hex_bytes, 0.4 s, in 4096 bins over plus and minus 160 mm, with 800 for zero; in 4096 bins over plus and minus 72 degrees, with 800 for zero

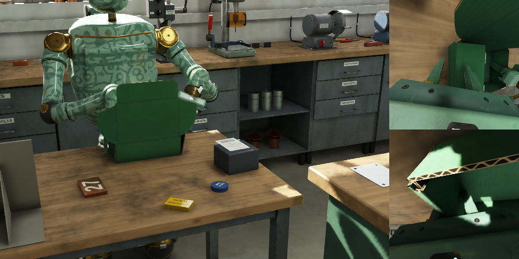R -315 619 1604, -3 90 -43, 95 15 26, 36. L -53 550 1686, -28 81 -52, -92 -38 -10, 46. Base. Camera 644, 0 32 95, 100 2 0

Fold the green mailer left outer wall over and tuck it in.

800800800800800800AB58029458E47E07F97FD939800800800
